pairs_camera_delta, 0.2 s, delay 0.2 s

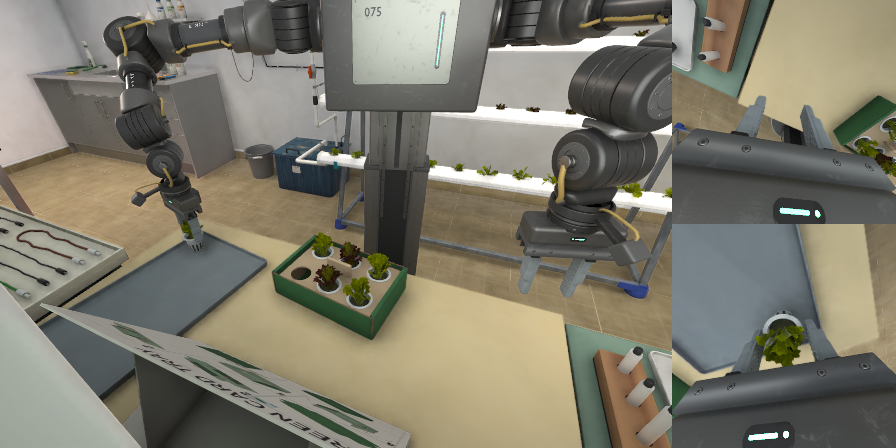R -384 23 850, 4 83 55, -75 -34 56, 56. L 323 95 491, 5 83 55, -98 -5 17, 50. Base. Camera 533, -4 -83 -55

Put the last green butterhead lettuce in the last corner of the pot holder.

R: position x=+0 y=+0 z=+0 grip=-6 | L: position x=+0 y=+0 z=+0 | base forward=+0 left=+0 turn_left=+0.0
